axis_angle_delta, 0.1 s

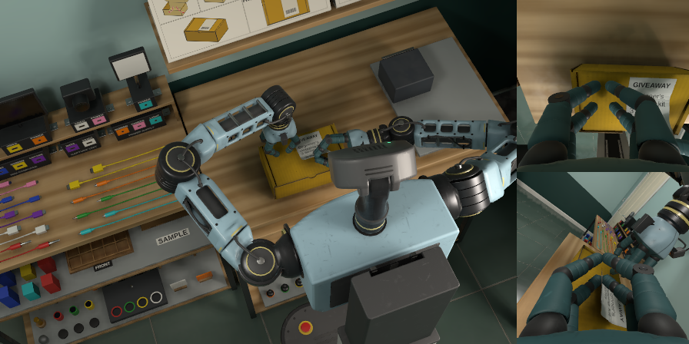R 372 -17 951, 15 98 -14, 77 -3 64, 0, tips 18 -7 130, 19 6 131, -19 5 131, -19 -8 131. L 452 64 926, 6 1 -100, -1 -100 -1, 5, tips 18 11 131, 19 -11 131, -19 -15 133, -19 18 134. Base. Camera -432 305 2504, 46 -9 -88, -33 -94 -8

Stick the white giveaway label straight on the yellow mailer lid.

right position: 0.0 0.0 -0.1; thumb: 0.0 0.1 -0.1; index: 0.0 -0.3 -0.1; middle: 0.0 -0.4 -0.2; ring: 0.0 0.5 -0.2
left position: 2.1 -4.1 0.0; rotation: -0.15 -0.29 -0.94 1.5; thumb: 0.0 -0.1 0.0; index: 0.0 0.0 0.0; middle: 0.0 0.5 -0.2; ring: 0.0 -0.7 -0.2
base: 0.0 0.0 0.0
